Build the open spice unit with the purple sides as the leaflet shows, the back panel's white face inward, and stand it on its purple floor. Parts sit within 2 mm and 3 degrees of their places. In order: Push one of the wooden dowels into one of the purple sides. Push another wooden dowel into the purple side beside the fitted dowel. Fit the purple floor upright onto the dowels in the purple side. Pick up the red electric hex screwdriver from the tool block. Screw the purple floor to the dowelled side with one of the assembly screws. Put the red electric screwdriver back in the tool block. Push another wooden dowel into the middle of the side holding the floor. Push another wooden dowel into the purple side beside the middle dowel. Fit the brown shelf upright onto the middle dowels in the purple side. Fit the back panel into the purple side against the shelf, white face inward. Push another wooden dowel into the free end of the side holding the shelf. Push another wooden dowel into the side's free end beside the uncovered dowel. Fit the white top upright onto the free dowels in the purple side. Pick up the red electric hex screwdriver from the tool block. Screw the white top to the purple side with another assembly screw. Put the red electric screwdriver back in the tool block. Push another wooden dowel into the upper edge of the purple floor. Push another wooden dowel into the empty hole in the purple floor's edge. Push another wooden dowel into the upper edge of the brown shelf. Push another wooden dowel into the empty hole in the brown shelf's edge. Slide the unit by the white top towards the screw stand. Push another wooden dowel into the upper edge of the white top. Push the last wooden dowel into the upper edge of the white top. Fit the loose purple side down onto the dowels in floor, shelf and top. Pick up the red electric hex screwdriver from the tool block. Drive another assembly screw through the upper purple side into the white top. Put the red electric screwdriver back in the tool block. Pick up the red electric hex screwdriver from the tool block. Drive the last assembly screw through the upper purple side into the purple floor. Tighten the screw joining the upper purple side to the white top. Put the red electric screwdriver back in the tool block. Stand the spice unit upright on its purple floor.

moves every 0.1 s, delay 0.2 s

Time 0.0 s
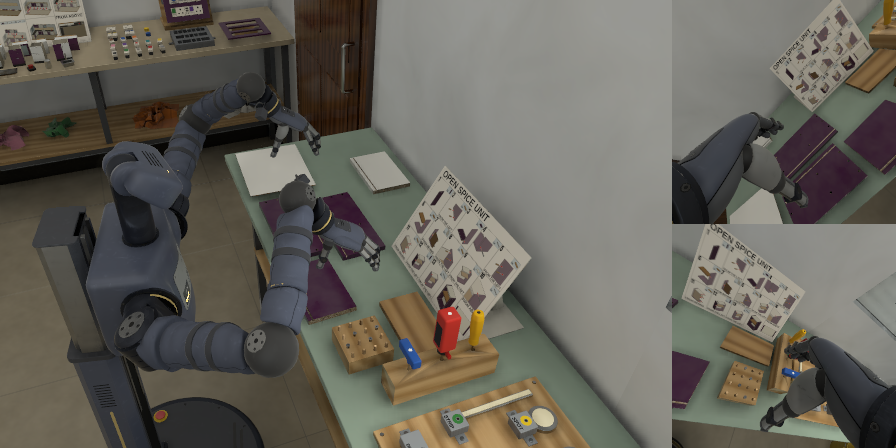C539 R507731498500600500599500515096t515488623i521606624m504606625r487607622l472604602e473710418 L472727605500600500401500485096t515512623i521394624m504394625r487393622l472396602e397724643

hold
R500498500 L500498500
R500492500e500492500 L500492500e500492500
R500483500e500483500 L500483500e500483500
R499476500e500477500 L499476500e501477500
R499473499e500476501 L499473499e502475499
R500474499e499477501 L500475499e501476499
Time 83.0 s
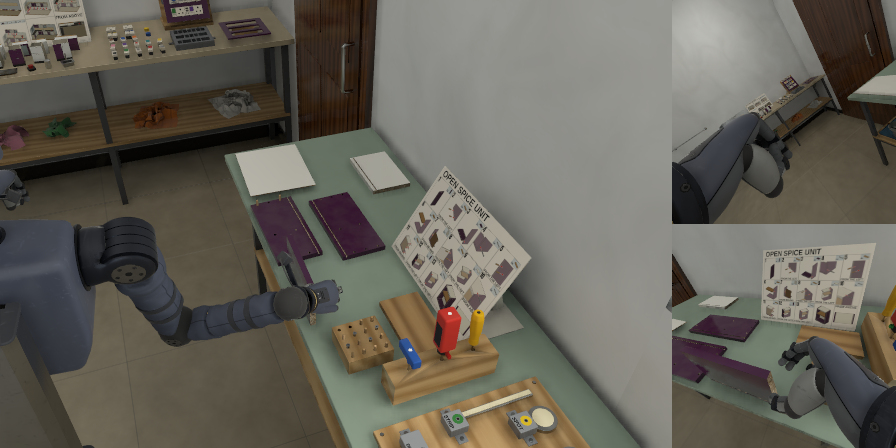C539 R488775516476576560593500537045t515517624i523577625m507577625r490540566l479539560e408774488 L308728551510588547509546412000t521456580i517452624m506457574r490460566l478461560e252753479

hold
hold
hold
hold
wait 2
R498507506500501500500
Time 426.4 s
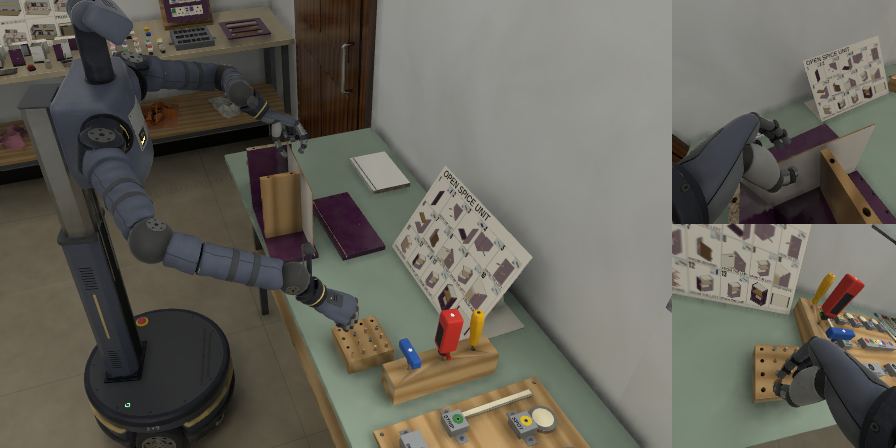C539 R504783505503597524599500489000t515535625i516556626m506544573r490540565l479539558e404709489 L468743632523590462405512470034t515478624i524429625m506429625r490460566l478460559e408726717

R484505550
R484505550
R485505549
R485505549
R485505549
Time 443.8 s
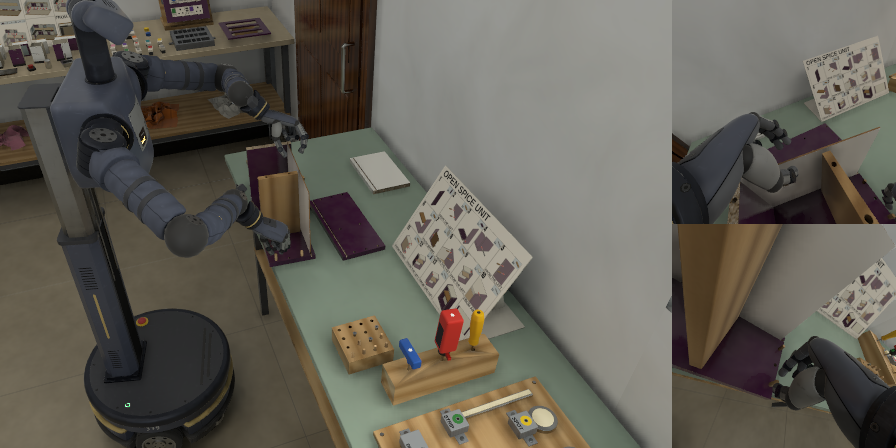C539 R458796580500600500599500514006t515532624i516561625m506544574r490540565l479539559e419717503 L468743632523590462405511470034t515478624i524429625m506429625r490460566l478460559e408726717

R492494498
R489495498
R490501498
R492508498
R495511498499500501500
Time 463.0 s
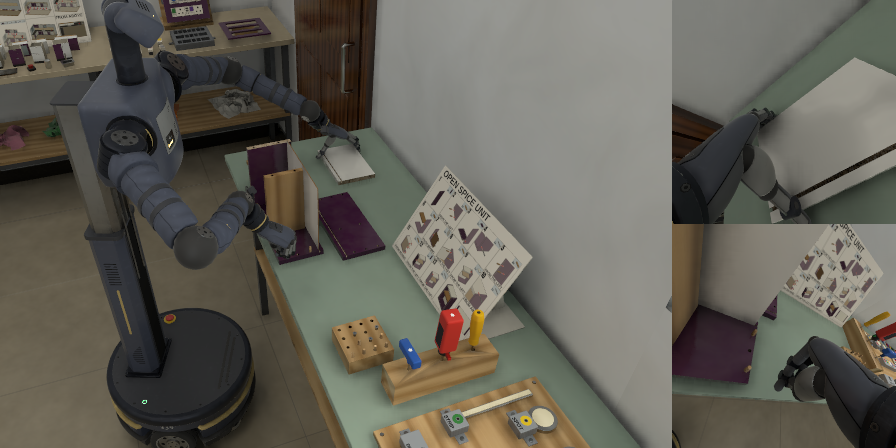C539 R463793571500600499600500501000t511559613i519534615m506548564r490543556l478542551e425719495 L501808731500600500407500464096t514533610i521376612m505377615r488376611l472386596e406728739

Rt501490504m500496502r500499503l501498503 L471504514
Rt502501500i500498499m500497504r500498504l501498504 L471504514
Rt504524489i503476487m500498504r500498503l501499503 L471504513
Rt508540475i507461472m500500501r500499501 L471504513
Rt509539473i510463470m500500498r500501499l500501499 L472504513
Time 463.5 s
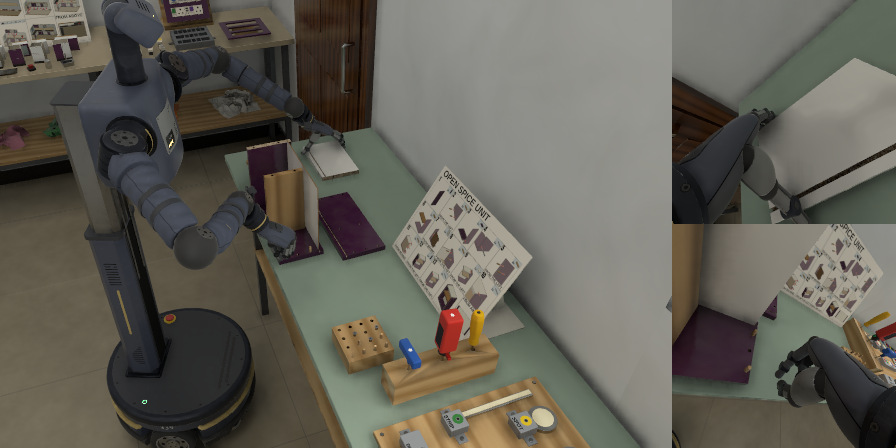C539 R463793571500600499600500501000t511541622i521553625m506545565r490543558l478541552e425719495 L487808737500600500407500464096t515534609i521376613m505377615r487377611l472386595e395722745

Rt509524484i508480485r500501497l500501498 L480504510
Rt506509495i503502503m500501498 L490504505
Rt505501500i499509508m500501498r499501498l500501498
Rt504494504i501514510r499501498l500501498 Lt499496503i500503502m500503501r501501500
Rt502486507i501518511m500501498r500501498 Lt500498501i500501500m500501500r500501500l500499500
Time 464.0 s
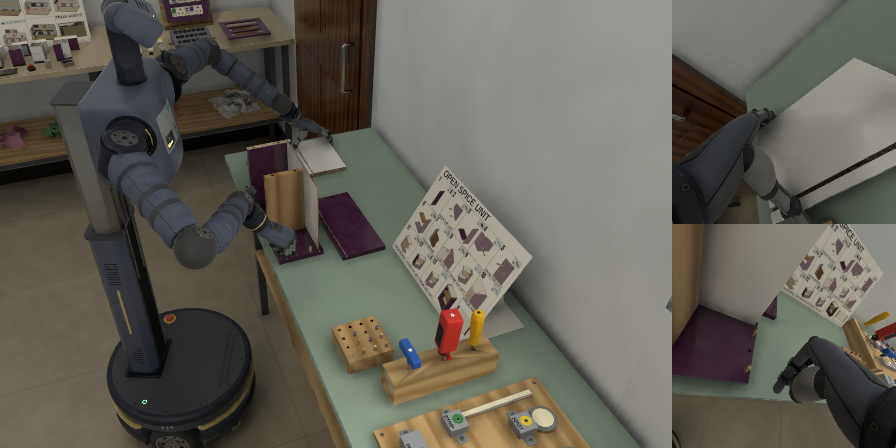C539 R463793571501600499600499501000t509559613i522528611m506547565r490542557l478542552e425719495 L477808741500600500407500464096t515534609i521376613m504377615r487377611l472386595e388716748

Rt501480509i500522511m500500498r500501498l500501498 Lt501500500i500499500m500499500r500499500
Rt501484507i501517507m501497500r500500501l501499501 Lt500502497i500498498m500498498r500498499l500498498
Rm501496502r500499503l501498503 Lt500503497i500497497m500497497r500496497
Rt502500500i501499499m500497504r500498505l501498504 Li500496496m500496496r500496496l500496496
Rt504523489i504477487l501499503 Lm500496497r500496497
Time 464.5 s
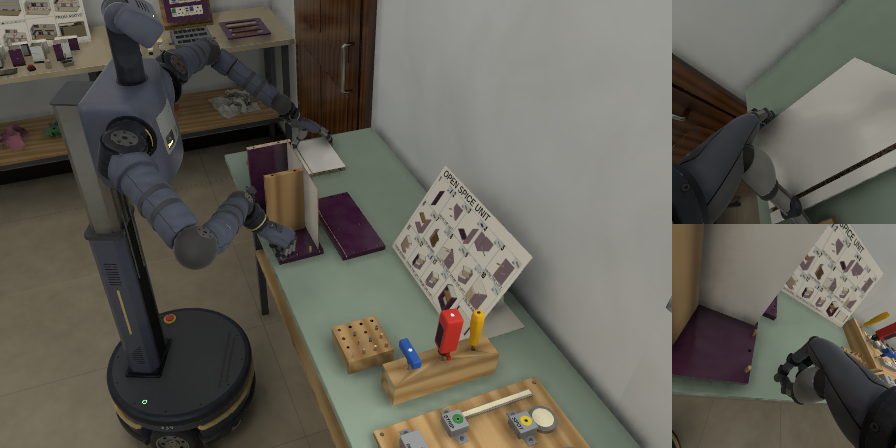C539 R463793571501600499600499501000t510544620i521551625m506548563r490544554l478543549e425719495 L477809741500600500407500464096t515535608i521374612m505376614r488376611l472386595e388716748

Rt507539475i507462472 Lt499500500r500498498
Rt508538473i510463470m500500498r500501498l500501499 L500500500l500499499
Rt508524484i508480485m500500497l500501498 L500492500
Rt506508496i503503504m500501498 L500482500
Rt504499501i500514512m500501498r500501498l500501498 L500475500i500499498m500498498r500498498l499496496
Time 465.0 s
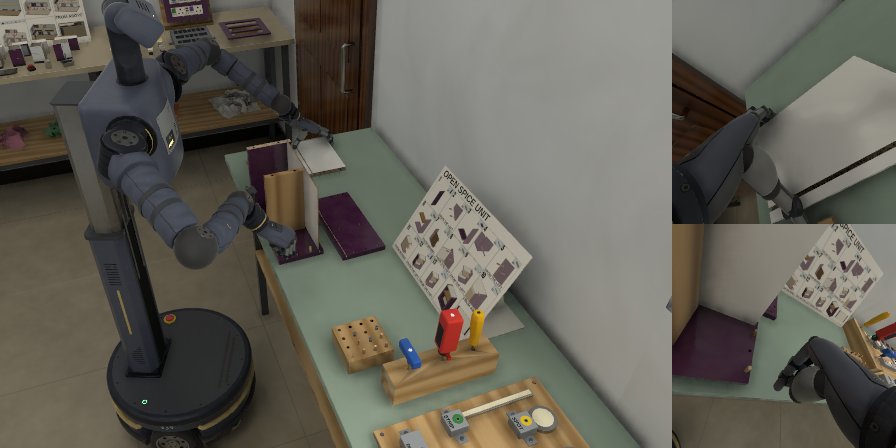C539 R463793571500600498600500501000t509559613i522528610m506546566r490542559l479541553e425719495 L476809742500600500407499464096t515537605i521371608m505371610r488371607l471382591e388716748

Rt503493504i500517512r500501498 L499474500t501499500i500499499l498493492
Rt501485507i502519511m500501498r500501498l500501498 L499482500m499499498l498494493
Rt500480509i502520510m500499498r499501498l500501498 L500493500
Ri499513505m500497500r499500500l500499501
Rm500496502r500499503l501498503
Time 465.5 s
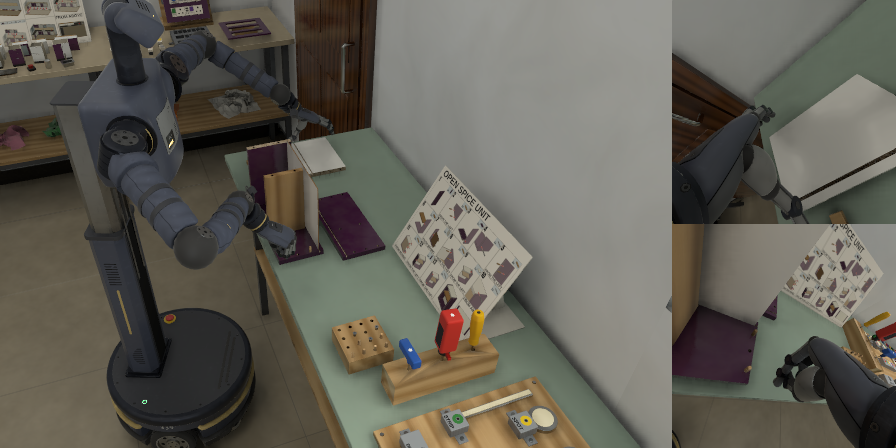C539 R463793571501600498600500501000t511555615i522542621m506548563r490543555l478543550e425719495 L476798742500600500407500464096t515537605i521370607m505370608r487369605l470376584e385710750

Rt502511495i501486493m500497504r500498505l501498504 Li500501500
Rt505532483i505468480
Rt509542471i505460467m500500501r500500501l501500501
Rt507529480i505476481m500500497r500501498l500501498 Lt500500501
Rt507515491i506491493m500501498
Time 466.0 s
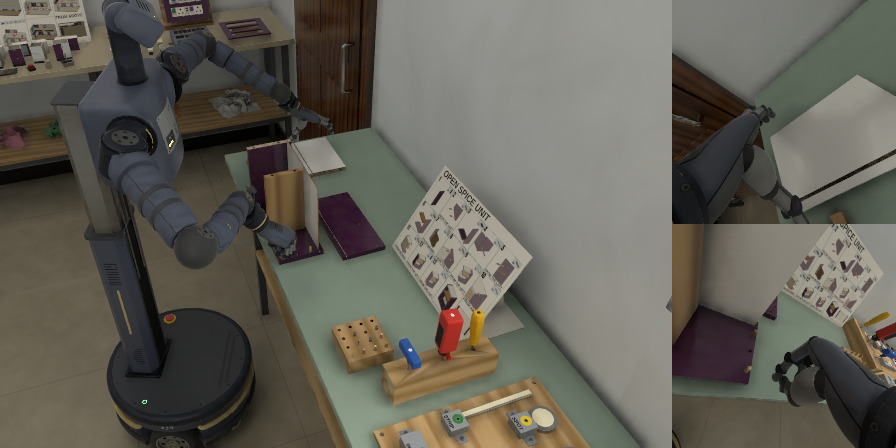C539 R463793571500600498600500501000t512552617i522541620m506544566r490542559l478541553e425719495 L477798742500600500407500464096t515537605i521371607m504370608r487369604l469375583e385710750

Rt505506498i502502503m500501498r500501498
R500500499t504500501i500506505r500501498l500501498 L500498500
R500500491t503493504i501513508m501501498r500501498 L500482500
R499500480t502486507i501517509m501501498r500501498l500501498 L500462500
R498499474t501481509i500521510m500499498r500501498 L499450499
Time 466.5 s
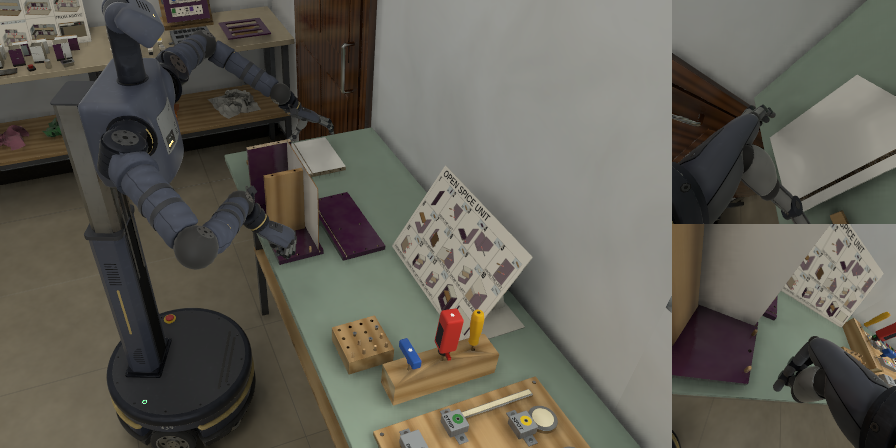C539 R463793571500600498600500501000t510559613i521532614m506548564r490543556l478542551e425719495 L477798742500600500407500464096t515536606i521371607m504370608r487369604l469375583e385710750

R498499472m500496500r500499501l501499501 L499447498
R499500473t501490504i500510504m500496502r500498503l501498503 L499448499
R500500474i500504501m500497504r500498504l501498504e479488485 L500449500
R500500474t503514494i502486493m500499504r500499504l501499504 L501450500
R500500474t506533482i505468480 L501449500
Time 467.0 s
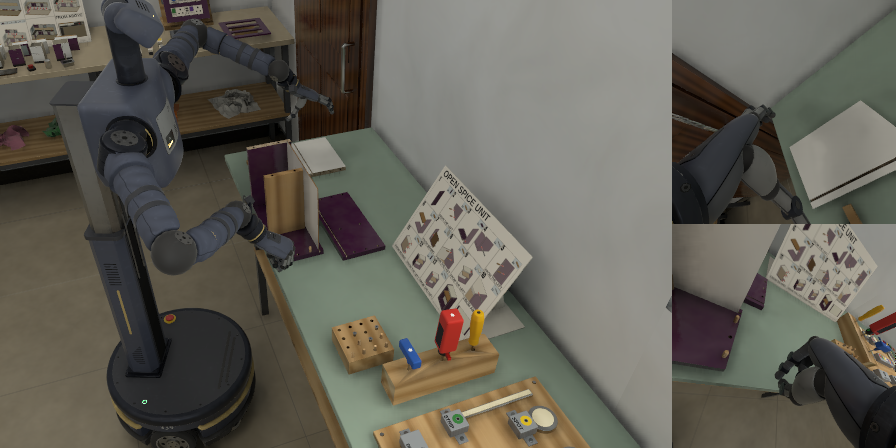C539 R463793558501600499600499501000t511541622i521553625m506545563r490543556l478542550e414715487 L476773741500600500407500464096t515536606i521371607m504370608r487369604l469375583e378701751

R499500473t509542470i505461468m500500499r499500500l501500500 L499449500
R499500473t507529479i505476481m500500497r500501497l500501498 L499448500
R499500474t507517490i506489491m500501498 L500449500
R500500474t505507497i503500501m500501498l500500498 L501449500
R500500474t505501500i501505504m500501498r500501498l500501498 L501450500
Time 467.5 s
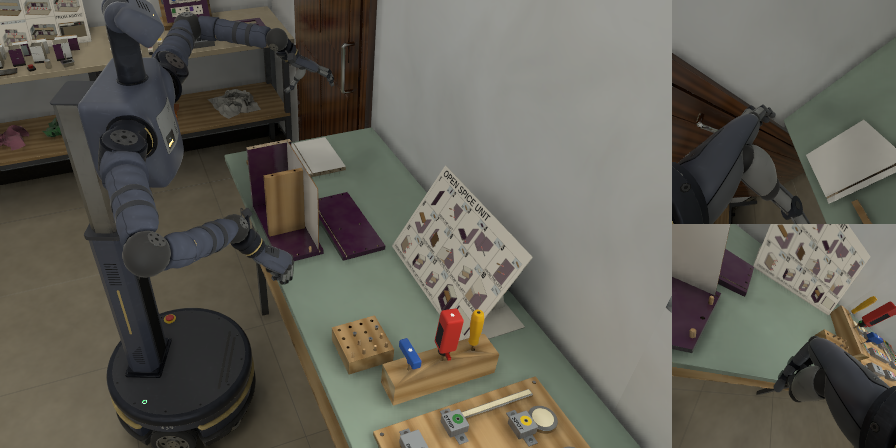C539 R463793544500600498600500501000t510560612i522529611m506546565r490542559l479541553e403710480 L476746741500600500407500464096t515536606i521371607m504370608r487369604l469375583e374696751

R500500474t503494504i501511508m500501498r499501498 L501451500
R500500482t502487507i501516509m500501498r499501498l500501498 L500467500
Rt501481509i500521510m500499498r499501498l500501498 L500487500
Ri501516507m501497500r500500501l500499501 L500499500
Rt501490504m501496502r500499503l501498503
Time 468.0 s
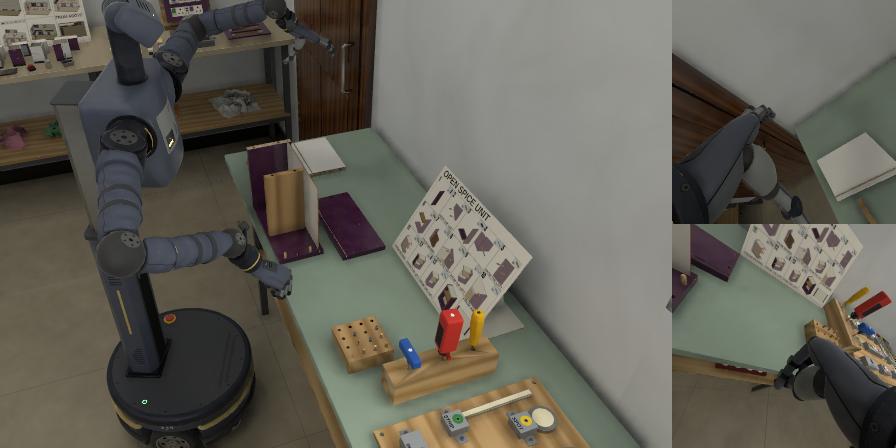C539 R463793531500600498600500501000t510556616i520538618m506549564r490543555l478542550e392707476 L477721741500600500407500465096t515536606i521371607m504370608r487369604l469375583e379698751

Rm500497503r500498504l501498504
Rt503514495i502486494m500498504r500498504l501499504
Rt506533482i505468480m500499502r500499502l501500502
Rt509542469i504461468m500499500r500500499l501500500 L500500499
Rt508529477i505476481m500500497r500501497l500501498
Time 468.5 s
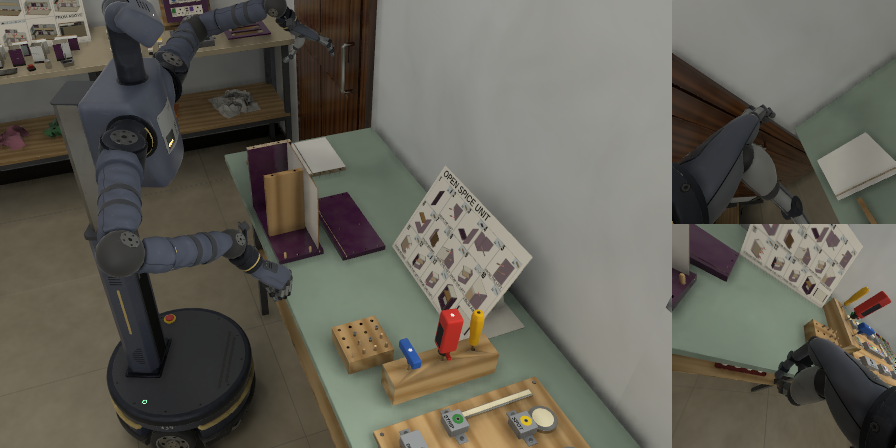C539 R463793531500600498600500501000t511543622i523551624m506545566r490542559l478541553e392707476 L477721741500600500407500465096t515536606i521371607m504370608r487369604l469375583e379698751

Rt507517489i506488491m500500498
Rt505507497i503499500m500501498r500501497l500501498
Rt504501501i501503503m500501498l500501498
Rt503495504i501510507r500501498 B500500499
Rt502488507i501516509m500501498r500501498l500501498 B500500494
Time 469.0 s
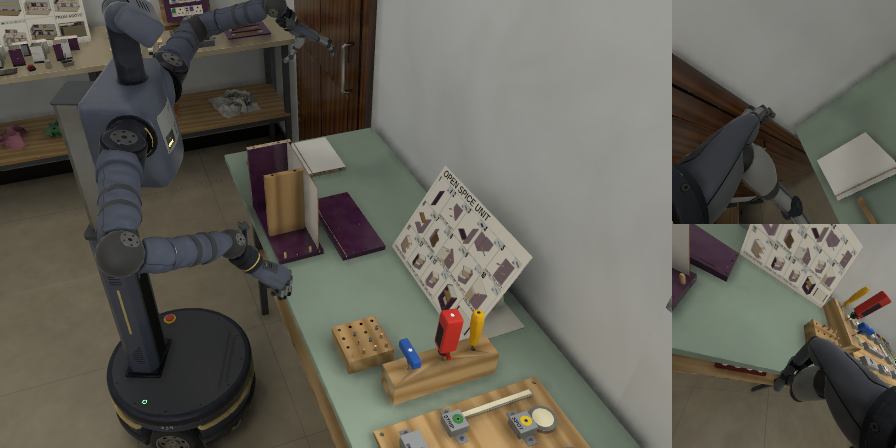C539 R463793531500600498600500501000t510559614i521531613m506547565r490542557l478542552e392707476 L477721741500600500407500464096t515536606i521371607m504370608r487369604l469375583e379698751

Rt502482508i501520509m500500498r500501498 B500500486
Ri501516506m500497500r500500501l501499501 B500500476
R499500499m500496502r500499503l501498503 L501500499 B500500468
R499500498m500496503r500498504l501498504 L501500498501501500500 B500500461
Rt503513495i502487494m500498504r500499504l501499504 B500500454
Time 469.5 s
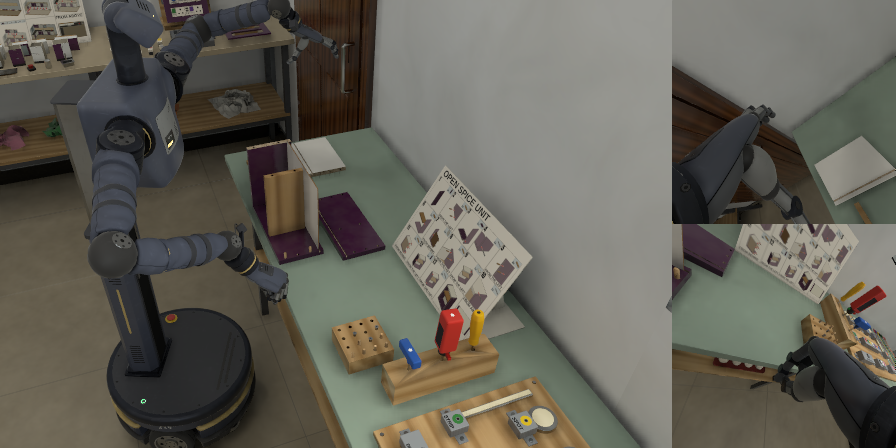C539 R460793527500600498600500498000t510546621i521549623m506548563r490543554l478543549e387707475 L481721737500600500405500468096t515536606i521371607m504370608r487369604l469375583e384698750

Rt506533482i505468481l501500502 L500499499 B500500446
Rt508542469i505461469m501500500r500501500l500501500 B501500440
Rt506527481i504478484m500500497r500501497l500501498 B501500434
Rt506514492i506490493m500501498 L501500499 B500500430
R499500499t505504499i503502502m500501498l500501498 B500500425
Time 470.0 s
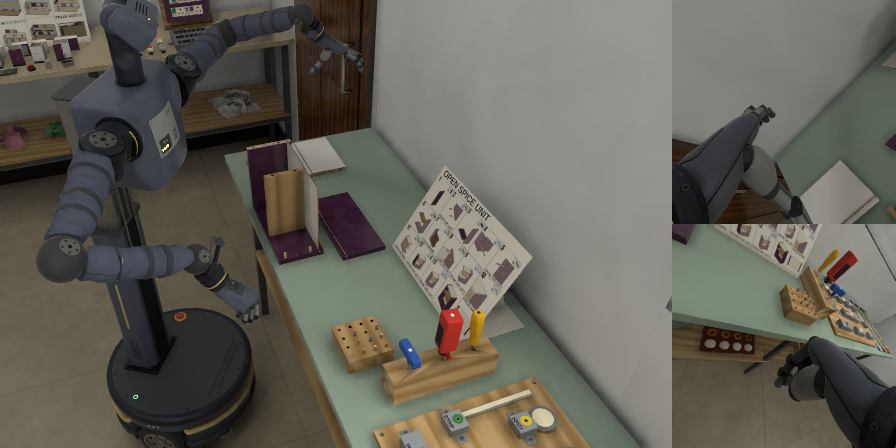C539 R445793512500600498598500482000t511556616i520538617m506544567r490542560l479541554e361707471 L500721715500600500401500484096t515536606i521371607m504370608r487369604l469375583e410698742

Rt504498502i502508505r499501498l500501498 B500500422
Rt502492505i501513507m500501498r499501498 L499499500 B500500419
Rt501484509i501518509m500501498r500501498l500501498 B500500418
Rt500483508i501517508m500499499l500500499 B500500417
Ri499511504m501496500r500499502l501499502 B500500416
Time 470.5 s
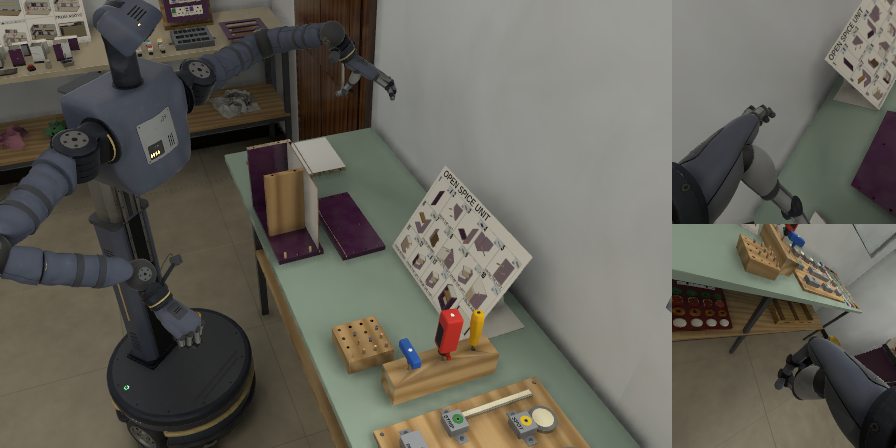C539 R410793489500600498588500453000t511557616i520537616m506548564r490543556l478542551e321707476 L524721666500600500401500515096t515536606i521371607m504370608r487369604l469375583e444699722

Rm501496502r500498503l501498503 B500500417
Rt502502499i501498499m500497503r500498504l501498504 B501500419
Rt504524488i504477488m500499504r500499503 B501500422
Rt507539474i506462474m500500502r500500501 B500500425
Rt509539471i510463471m500501498r500501498l500501498 B500500429
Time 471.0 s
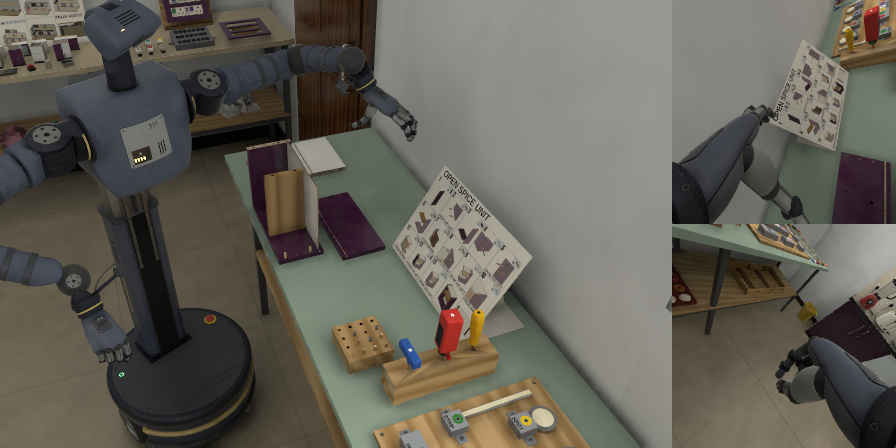C539 R374793479499600499572500430000t511541624i521554623m507545564r490542557l478541552e281707493 L532721617500600500409500542096t515536606i521371607m504370608r487369604l469375583e473699690

Rt509524484i508481486m500500497 B500500434
Rt506509495i503501502m500500498r500501497 B500500440
Rt505501501i499509508m500501498r500501498l500501498 L500500501 B500500447
R501500500t503494504i501515510r500501498 B500500454
Rt501486507i501519510r500501498l500501498 B500500461
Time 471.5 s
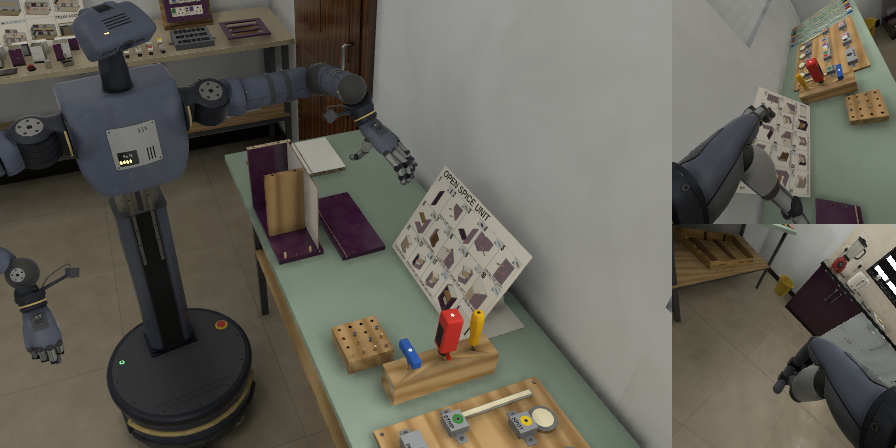C539 R335793480499600499549500413000t509559614i522528610m506547565r490542557l478541552e253707516 L526721567500600500425500566096t515536606i521371607m504370608r487369604l469375583e489699657

Rt501481509i501522511r499501498l500501498 L501500501 B500500469
Ri501516507m500497500r499500501l501500501 B501500477
R501499500m500496502r500499503l501498503 B500500486
R502500500t502503499i500496498m500497503r500498505l501498504 L501500502 B500500494
Rt505526487i504474486m500498503l501498503 L501500502 B495500499
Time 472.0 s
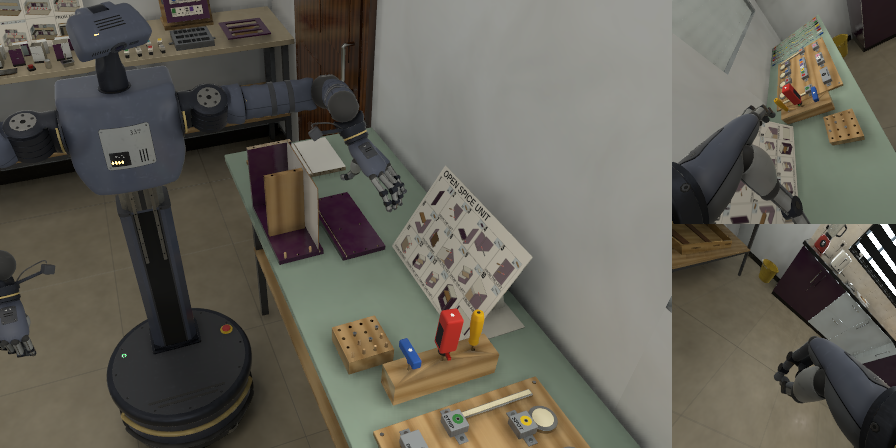C539 R317793484499600499536499407000t510544622i522552624m506547563r490544554l478543549e241707531 L518721544500600500435500576096t515536606i521371607m504370608r487369604l469375583e494699638

Rt508541473i506461471m500500501r500499501l501500501 B487500500
Rt509538473i509464471m500501498r500501498l500501499 B476500501
Rt509522486i507484488m500500497l500501498 B467500501
Rt506508496i503502503m500501498r500501497 B457500501
Rt505500501i500512509m500501498l500501498 B449500501
